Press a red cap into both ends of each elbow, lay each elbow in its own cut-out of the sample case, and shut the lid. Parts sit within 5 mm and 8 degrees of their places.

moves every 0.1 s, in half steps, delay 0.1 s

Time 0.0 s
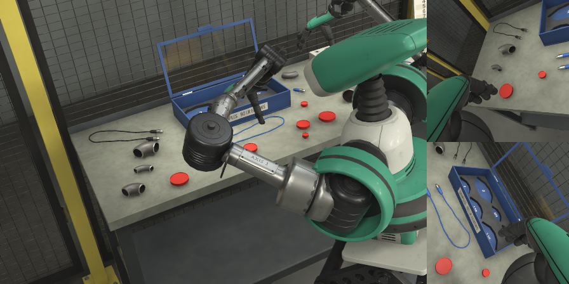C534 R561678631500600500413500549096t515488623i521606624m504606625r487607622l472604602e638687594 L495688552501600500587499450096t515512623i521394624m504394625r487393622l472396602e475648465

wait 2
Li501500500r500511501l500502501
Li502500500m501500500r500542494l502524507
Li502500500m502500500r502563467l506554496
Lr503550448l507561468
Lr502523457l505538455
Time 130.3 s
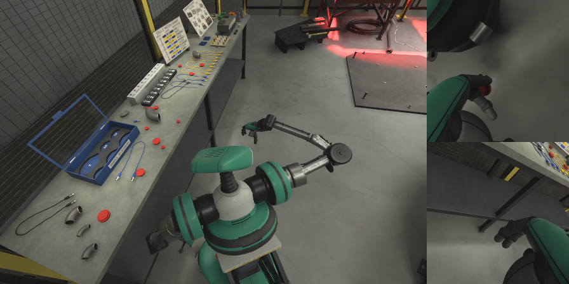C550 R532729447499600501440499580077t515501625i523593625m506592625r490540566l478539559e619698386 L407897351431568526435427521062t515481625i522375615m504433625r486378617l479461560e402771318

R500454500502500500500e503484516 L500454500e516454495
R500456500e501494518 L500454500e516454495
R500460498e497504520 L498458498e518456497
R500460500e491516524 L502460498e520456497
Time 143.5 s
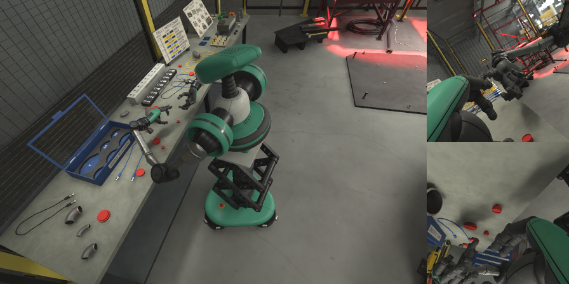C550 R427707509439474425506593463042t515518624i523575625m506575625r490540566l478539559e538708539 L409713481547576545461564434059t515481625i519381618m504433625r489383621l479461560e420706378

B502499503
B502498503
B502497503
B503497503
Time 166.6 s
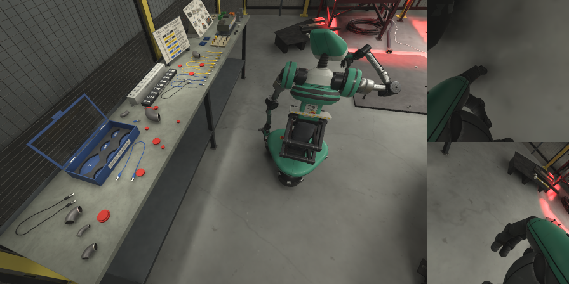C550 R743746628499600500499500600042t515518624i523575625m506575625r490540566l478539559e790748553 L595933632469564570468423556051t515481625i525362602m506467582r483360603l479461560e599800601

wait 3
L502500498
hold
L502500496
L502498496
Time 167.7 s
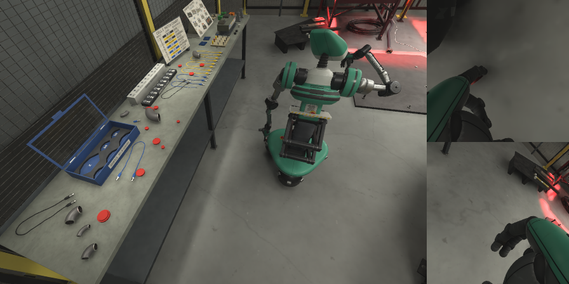C550 R743746628499600500499500600042t515518624i523575625m506575625r490540566l478539559e790748553 L595933631469564570468423556051t515481625i525362602m506467582r483360603l479461560e599800600

Li499502503r502506505
hold
Lr502506505
Li499505504r501507505
Li499506505r501507505
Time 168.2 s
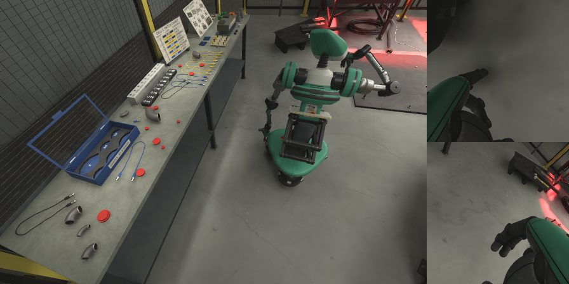C550 R743746628500600500499500600042t515518624i523575625m506575625r490540566l478539559e790748553 L595933631469564570468423556051t515481625i525364605m506467582r485366608l479461560e599800600

Lr501507505
Lr501507504
Li498503502r501507504
Lr502507504
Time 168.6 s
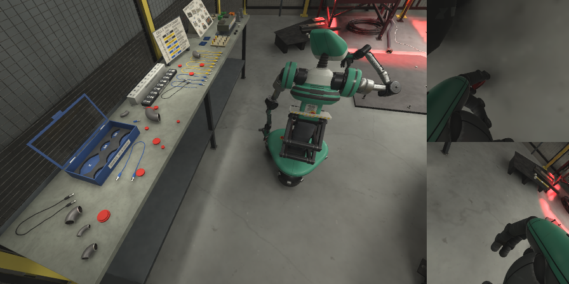C550 R743746628500600500499500600042t515518624i523575625m506575625r490540566l478539559e790748553 L595933631469564570468423556048t515480625i524369610m506467582r486375614l479461560e599800600

Li497503502r502507503
Li498502502r502507503
Li498502502r502506503
Lr501504502
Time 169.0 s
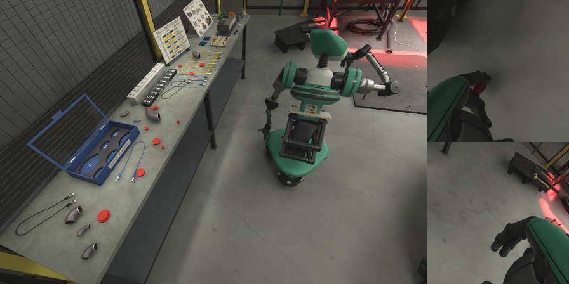C550 R743746628500600500499500600042t515518624i523575625m506575625r490540566l478539559e790748553 L595933631469564570468423556046t515481625i522372612m506467582r487385619l479461560e599800600

Lr501499500
Lr500496498
hold
Lr499497498
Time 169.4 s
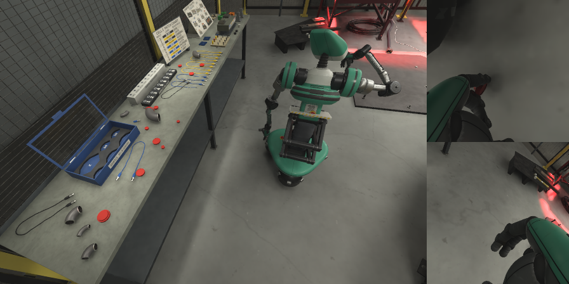C550 R743746628500600500499500600042t515518624i523575625m506575625r490540566l478539559e790748553 L595933631469564570468423556046t515481625i522373613m506467582r487386620l479461560e599800600

Lr500497498
Lr500497498
Lr501496498
Lr502497498
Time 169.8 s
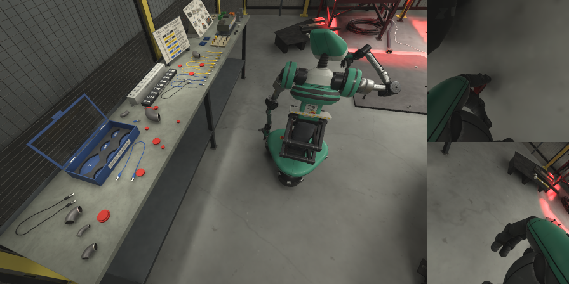C550 R743746628499600500499500600042t515518624i523575625m506575625r490540566l478539559e790748553 L595933631469564570468423556046t515481625i522373613m506467582r486383618l479461560e599800600

Lr503498499
Lr504501501
Lr504503502
Lr503503502
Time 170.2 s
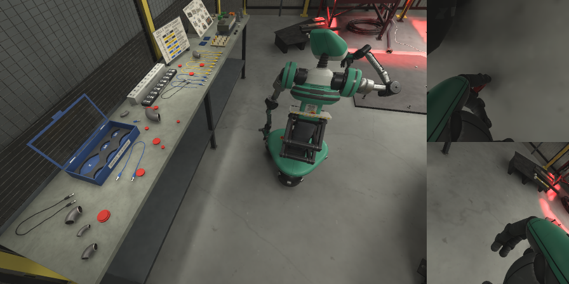C550 R743746628500600500499500600042t515518624i523575625m506575625r490540566l478539559e790748553 L595933631469564570468423556046t515481625i523373613m506467582r487381617l479461560e599800600

Lr502503502
Lr501501501
Lr499500500
Lr498497498
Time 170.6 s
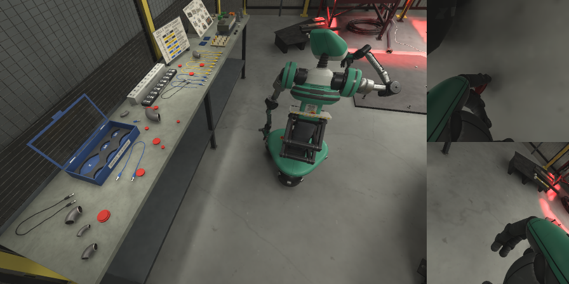C550 R743746628500600500499500600042t515518624i523575625m506575625r490540566l478539559e790748553 L595933631469564570468423556046t515481625i523373613m506467582r487386620l479461560e599800600

hold
Lr499497498
Lr501497498
Lr502498498
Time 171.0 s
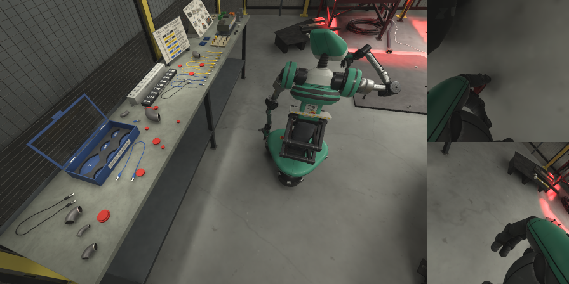C550 R743746628500600500499500600042t515518624i523575625m506575625r490540566l478539559e790748553 L595933631469564570468423556046t515481625i522373613m506467582r485383618l479461560e599800600

Lr504499499
Lr504501501
Lr504503502
hold
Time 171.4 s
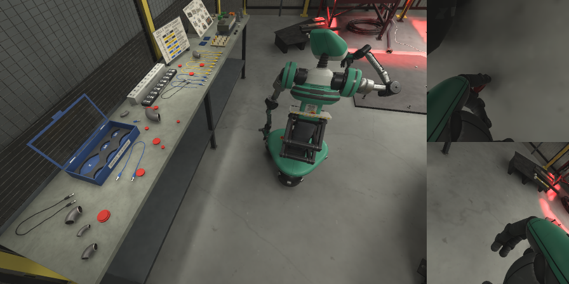C550 R743746628499600500499500600042t515518624i523575625m506575625r490540566l478539559e790748553 L595933631469564570468423556046t515481625i523373613m506467582r487382617l479461560e599800600

Lr503502502
Lr501500501
Lr500499500
Lr499497498
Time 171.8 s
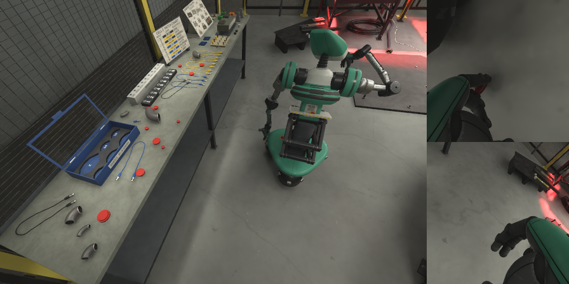C550 R743746628499600500499500600042t515518624i523575625m506575625r490540566l478539559e790748553 L595933631469564570468423556046t515481625i523373613m506467582r488385620l479461560e599800600

Lr498497498
hold
Lr499497498
Lr501497498
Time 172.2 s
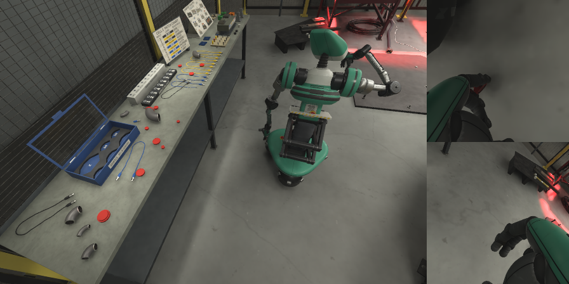C550 R743746628499600500499500600042t515518624i523575625m506575625r490540566l478539559e790748553 L595933631469564570468423556046t515481625i522373613m506467582r485383618l479461560e599800600

Lr503498498
Lr505501500
Lr505503501
Lr504505502
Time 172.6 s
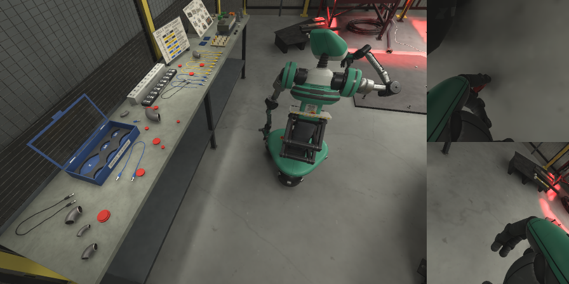C550 R743746628500600500499500600042t515518624i523575625m506575625r490540566l478539559e790748553 L595933631469564570468423556046t515481625i522373613m506467582r486381617l479461560e599800600

Lr503503502
Lr502503502
Lr500501501
Lr499498499
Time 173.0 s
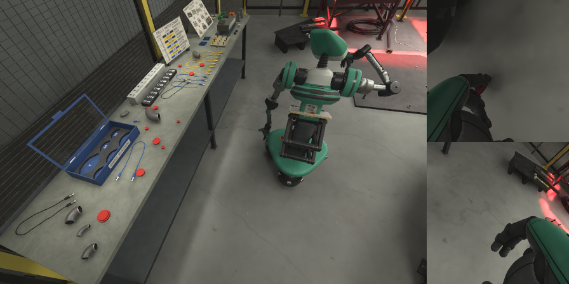C550 R743746628500600500499500600042t515518624i523575625m506575625r490540566l478539559e790748553 L595933631469564570468423556046t515481625i523373613m506467582r488386620l479461560e599800600

Lr497494497
Lr497493497
Lr498493497
Lr501495498
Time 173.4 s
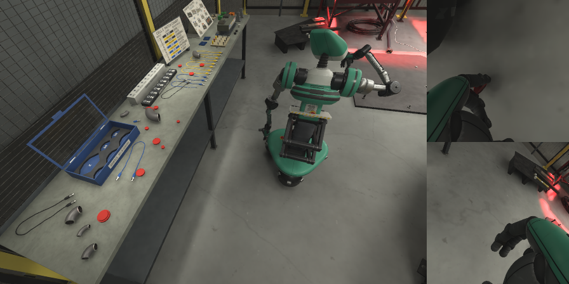C550 R743746628499600500499500600042t515518624i523575625m506575625r490540566l478539559e790748553 L595933631469564570468423556046t515481625i522373613m506467582r484381617l479461560e599800600

Lr504499499
Lr505503501
Lr505505502
Lr505507503
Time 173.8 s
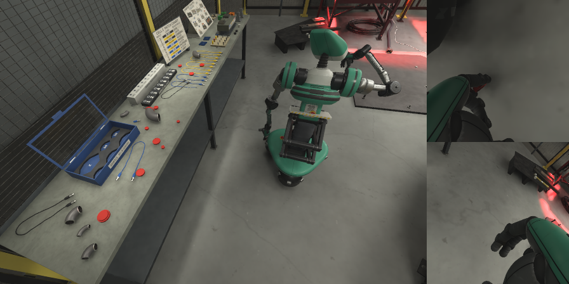C550 R743746628499600500499500600042t515518624i523575625m506575625r490540566l478539559e790748553 L595933631469564570468423556046t515481625i523373613m506467582r486381617l479461560e599800600

Lr504507503
Lr502505502
Lr501500500
Lr498494497
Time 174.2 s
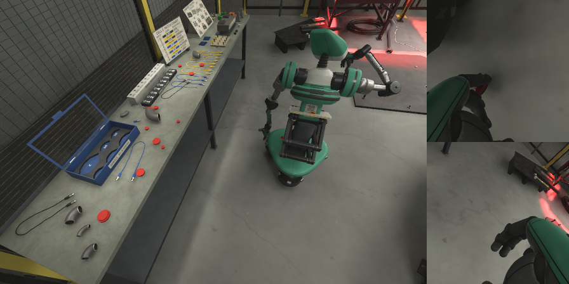C550 R743746628499600500499500600042t515518624i523575625m506575625r490540566l478539559e790748553 L595933631469564570468423556046t515481625i523373613m506467582r489389621l479461560e599800600

Lr497493497
Lr496493497
L500496500r497493497
L500492500r500495498
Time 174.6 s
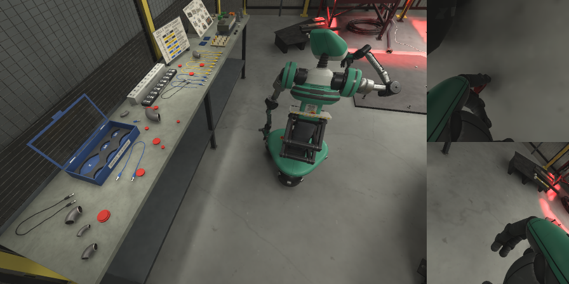C550 R743746628499600500499500600042t515518624i523575625m506575625r490540566l478539559e790748553 L595933631469564570468423556046t515481625i522373613m506467582r484382617l479461560e598800600

L500490500i499501501r503499499
L500486502i498502501r505504501
L500482500r505506503
L498478500r505507503
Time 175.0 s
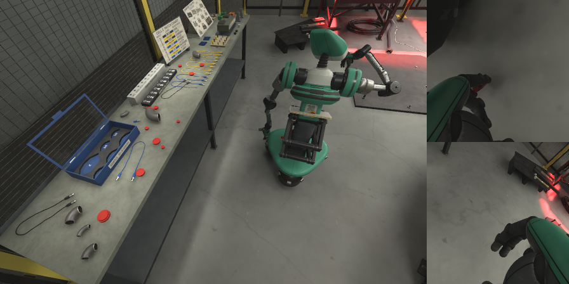C550 R743746628499600500499500600042t515518624i523575625m506575625r490540566l478539559e790748553 L595930631468564570468423556045t515481625i522374614m506467582r485381617l479461560e592798600

L500474500r505506502
L500472500r504503501
L500472500r503497499
L500476502r501494498
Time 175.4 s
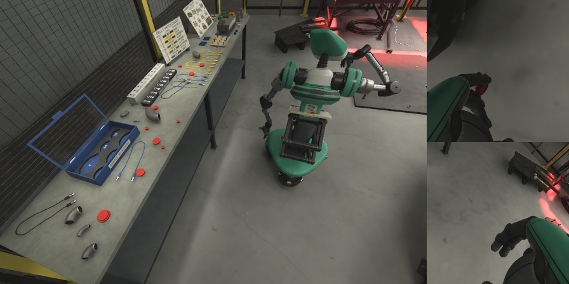C550 R743746628499600500499500600042t515518624i523575625m506575625r490540566l478539559e790748553 L595925631469564570468424556045t515481625i522374613m506467582r488389620l479461560e585795600

L500482500r500492497
Lr499493497
Lr499494497
hold
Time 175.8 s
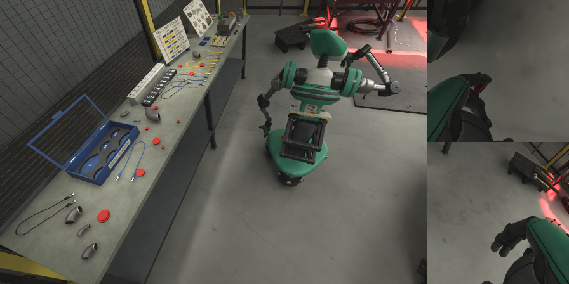C550 R743746628499600500499500600042t515518624i523575625m506575625r490540566l478539559e790748553 L595921631469564570468424556046t515481625i522374613m506467582r486381618l479461560e580793600

Lr502499499
Lr504501500
Lr505504501
Lr505506502
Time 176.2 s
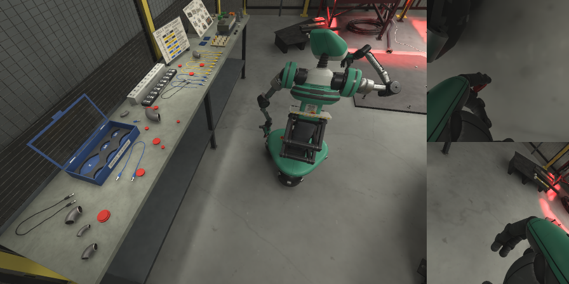C550 R743746628500600500499500600042t515518624i523575625m506575625r490540566l478539559e790748553 L595922631469564570468423556045t515481625i522374613m506467582r486381617l479461560e581793600

Lr505506503
hold
Lr503501501
Lr501496498
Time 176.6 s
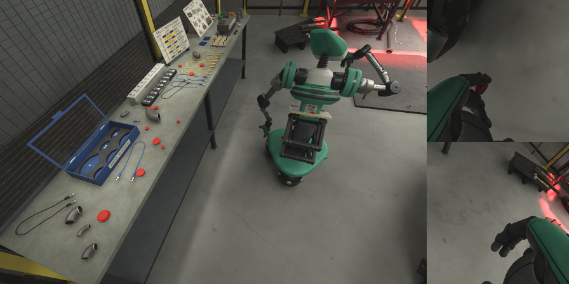C550 R743746628500600500499500600042t515518624i523575625m506575625r490540566l478539559e790748553 L595922631469564570468423556045t515481625i522374613m506467582r488388620l479461560e581793600

Lr500492497
Li500503502
Li501503502r500493496
Li501503502r501493496
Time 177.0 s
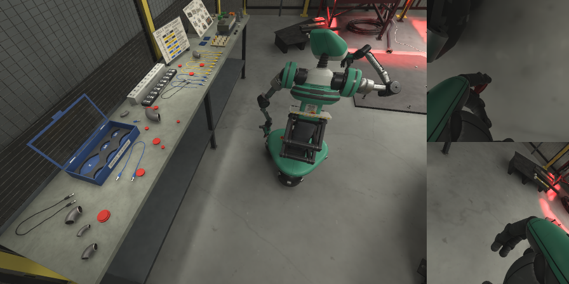C550 R743746628500600500499500600042t515518624i523575625m506575625r490540566l478539559e790748553 L595922631469564570468423556045t515481625i523374614m506467582r486382618l479461560e581793600

Li500503502r502493496
Li499503502r503494497
Li498503502
Li496501500r503501500
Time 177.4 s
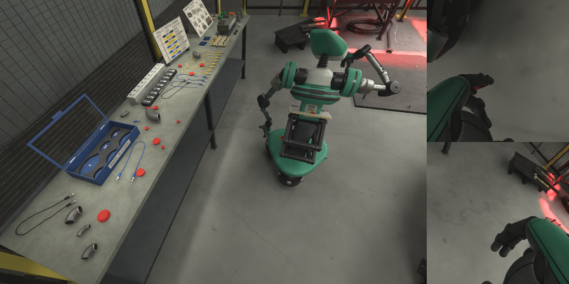C550 R743746628499600500499500600042t515518624i523575625m506575625r490540566l478539559e790748553 L595922631469564570468423556043t515481625i525378616m506467582r487374614l479461560e581793600

Li495497498r502504502
Li495493496r501507504
Li496493496r501507504
Lr502507504
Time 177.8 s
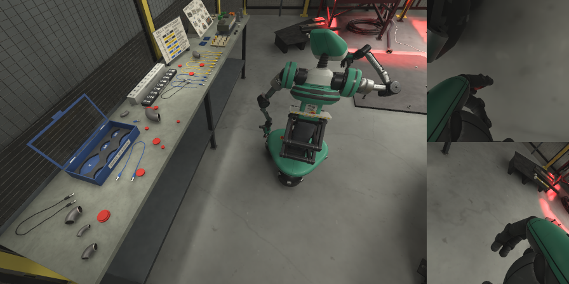C550 R743746628500600500499500600042t515518624i523575625m506575625r490540566l478539559e790748553 L595922631469564570468423556045t515481625i523375614m506467582r486377616l479461560e581793600

Li498497498r503504502
Li499502501r504499499
Li500506504r504494496
L500496500i501506504r504493496
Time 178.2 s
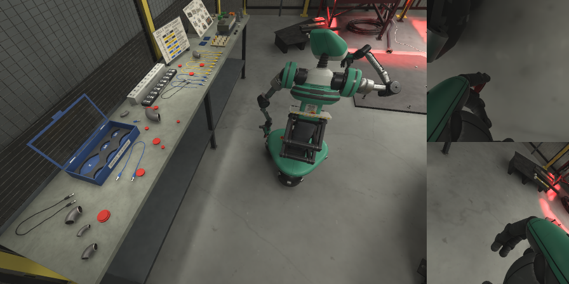C550 R743746628500600500499500600042t515518624i523575625m506575625r490540566l478539559e790748553 L595922631469564570468423556046t515481625i522372612m506467582r487383618l479461560e581793600

L500488500i501504503r503493496
L500476500i499503502r502494496
L498458500i498502501r500496498
L498448500i496500500r498500501
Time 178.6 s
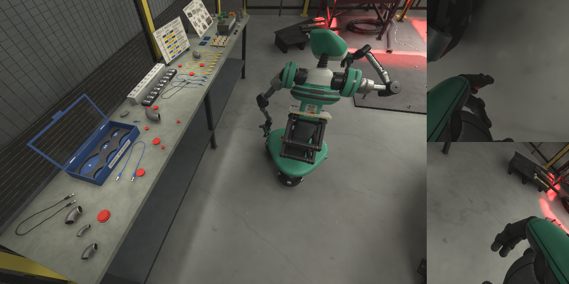C550 R743746628499600500499500600042t515518624i523575625m506575625r490540566l478539559e790748553 L596919631469564570468424556043t515480625i525378616m506467582r489374613l479461560e578791600

L500454500i495496498r497504503
L500466500i495495496r497507504
Li496497498r500507504
L500494500i499497498r503506503
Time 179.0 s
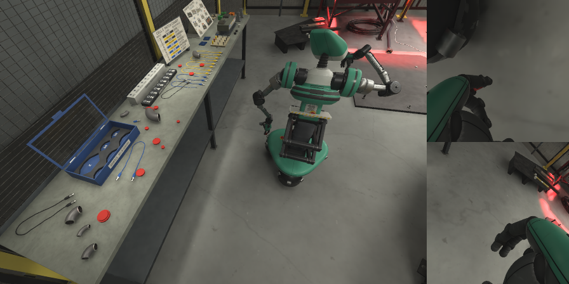C550 R743746628499600500499500600042t515518624i523575625m506575625r490540566l478539559e790748553 L595909631469564570468424556044t515481625i521377615m506467582r483377616l479461560e569785601

Li501497498r505504502
Li504497498r505500500
Li505497498r505496497
Li504498498r504496497
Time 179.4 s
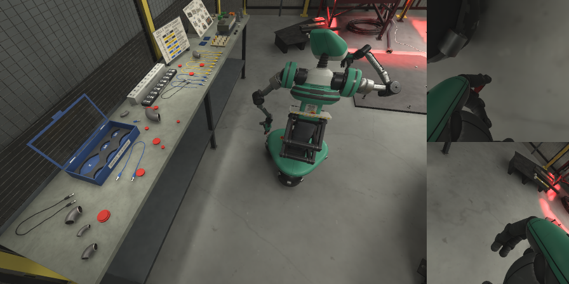C550 R743746628499600500499500600042t515518624i523575625m506575625r490540566l478539559e790748553 L595909631469564570468424556046t515481625i523373613m506467582r487382618l479461560e569785601

R498496500 L500498502i501499499r502496497
R498488498e500486498 L500490504502500500500i497504502r499494497e502492498
R500478498e498472490 L502480504i495503502r496495498e504482494
R500468498502500498500e495462486 L502472504502498498500i495502502r495498499e506472494
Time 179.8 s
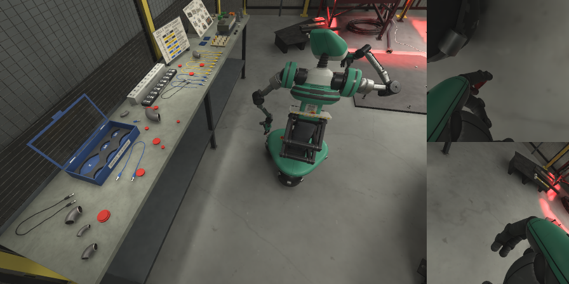C550 R743744628500600500499500600042t515518624i523575625m506575625r490540566l478539559e790745553 L595907632469564570468423555046t515480625i526373613m506467582r488375614l479461560e569783600

R498464498e493456484 L500468502i495503502r495502501e508466494
R498460498e491450482 L500460502500500500500i495503502r498506503e508458492
R500454498e491446482 L502452502i497503502r502507504e506452492
R500446498e491446488 L502446500i500503502r506506503e502450492
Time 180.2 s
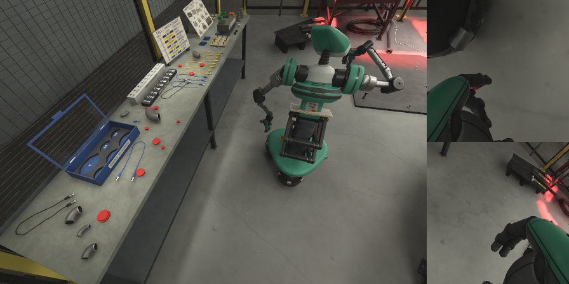C550 R743737628500600501499499600042t515518624i523575625m506575625r490540566l478539559e789738551 L596901632469563571467423555044t515481625i521376615m506467582r482376615l479461560e570777599

R500446500e492448490 L500448500500500500500i503502501r505504502e502450494
R498452500502500500500e491450488 L498452500i505500500r505500500e504452494
R498456500e491452486 L500456500i504497498r505496498e508456494
R500458500e491452486 L500458498i502495497r504493496e510456492
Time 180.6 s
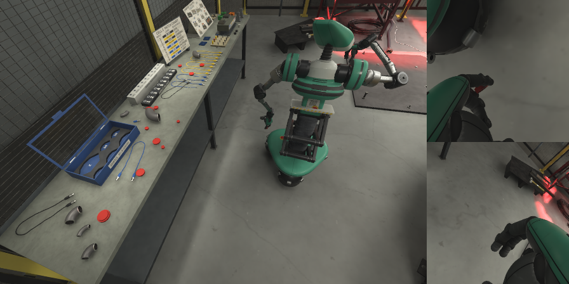C550 R743726628500600501499499600042t515518624i523575625m506575625r490540566l478539559e787726549 L596889633469563571467423554043t515481625i525378616m506467582r487382618l479461560e570766598

R500458500e491450486 L500458500i498496497r502493496e510456492
R500460500e491452486 L500460500i495497498r499493496e512458493
R500460500e491454488 L500460500i495500500r497496498e510456494
R500460500e491454488 L500460500i495497498r496501500e510458494
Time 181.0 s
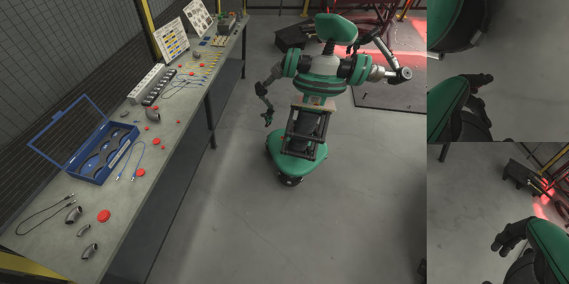C550 R743717628500600502499498600042t515518624i523575625m506575625r490540566l478539559e785716546 L596880633469563571467423555045t515481625i526374614m506467582r488374613l479461560e572756596

R500460500e491454488 L500462498i495498498r497505503e510458494
R500462500e492456490 L500462498r499507504e510458494
R500458500e492456492 L500456500i498498498r502507504e506456494
R500458500e492456492 L500458498i502497498r505507503e506456494
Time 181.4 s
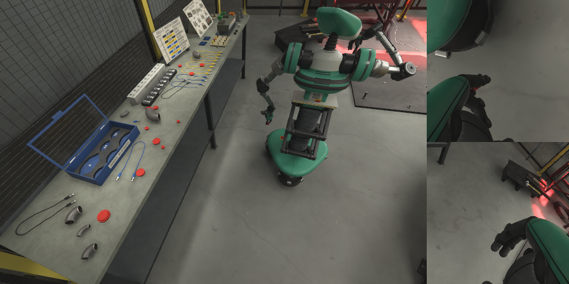C550 R743708628500600502499499600042t515518624i523575625m506575625r490540566l478539559e784706544 L596872633469563571468423554045t515480625i521374613m506467582r483377615l479461560e574747595

R500460500e492456492 L498460498i504497498r505503502e508458494
R498462500e492458492 L500462498i505497498r505498499e510458494
R500462500e492456492 L500460500i505500500r504494497e510458494
R500458500e492456494 L500458500i502503502r503493496e508456496
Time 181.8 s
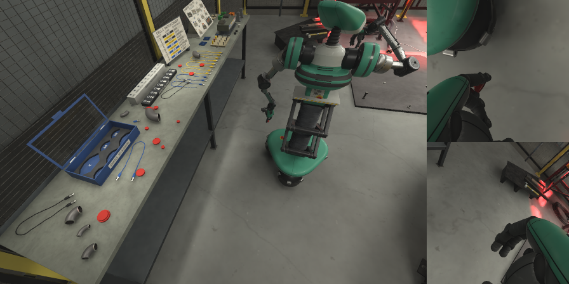C550 R743699628500600501499499600042t515518624i523575625m506575625r490540566l478539559e782697542 L596863632469563571468423555047t515480625i525371611m506467582r488382618l479461560e576738593

R500460500500500500500e492456494 L498458498i498505504r500493496e508456496
R500460500e492456494 L498458498i494506504r496494496e508456494
R500458500e492456496 L500458498i494506504r495497498e506456494
R500460500e494458496 L500460498i495506504r495502501e508458496
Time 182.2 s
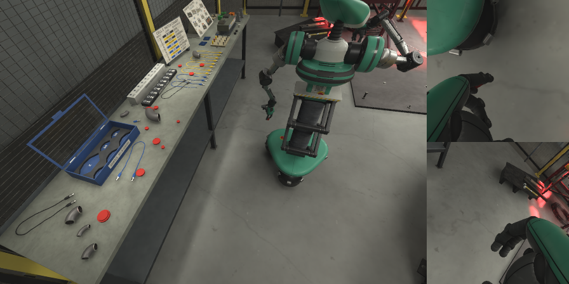C550 R743691628500600501499499600042t515518624i523575625m506575625r490540566l478539559e780687541 L596854632469563571468423555045t515480625i526375615m506467582r488373613l479461560e578729592

R500460500e494458496 L500460498i495503501r497507504e508460496
R500460500e494458496 L500460498i497497498r500507504e508458494
R500458500498500500500e494458498 L498458498i500496498r504507504e504458494
R500460500e494458498 L500458498498500500500i503494496r505505503e506458496
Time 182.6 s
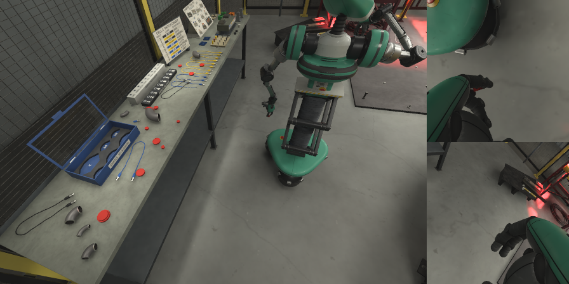C550 R743681628500600501499499600042t515518624i523575625m506575625r490540566l478539559e778676540 L596845632469563571468423555043t515481624i520378616m506467582r482378616l479461560e579718590

R500460500e494460496 L500460498i505497498r505502501e508458496
R500460500e494460494 L500458500i505497498r505497499e508458496
R500460500e494458496 L498458498r505493496e506456496
R500458500e494458496 L500456498i500502501r503493496e506456496
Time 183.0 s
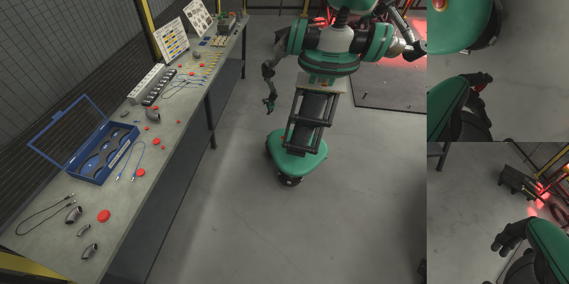C550 R743672628500600500499500600042t515518624i523575625m506575625r490540566l478539559e777667539 L595836632469564570468423555046t515481625i527374613m506467582r489380617l479461560e580709590

R500462502e494460496 L500460498i496503502r500495497e512458495
R500468502e494460494 L498466498i495502502r497497498e522462495
R500476500e496468492 L500474500i495503502r495499499e524470497
R500484500e498480496 L500482500i495503502r495501500e514480497
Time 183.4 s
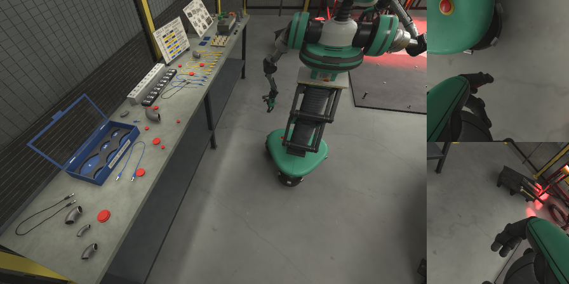C550 R743666628500600500499500600042t515518624i523575625m506575625r490540566l478539559e776661539 L595829631469564570468423555045t515480625i525375615m506467582r488374614l479461560e583702589

R500492500 L500492498i495499499r497504502e502492498
Li497497498r501507504
Li500497498r505506503
R500496500 L500498500i503497498r505505503
